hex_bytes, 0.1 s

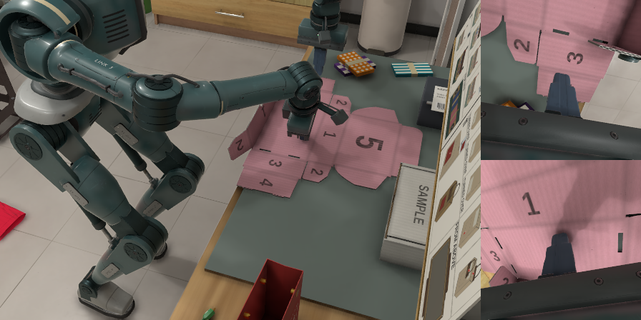R 150 827 1011, 12 94 33, -30 35 -89, 0. L 195 769 1197, -2 100 -3, -94 -1 34, 0. Base. Camera 851, 0 67 75, 100 0 0

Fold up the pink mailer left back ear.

800800800800800800FFF7B47388B8800800800FFF800800800
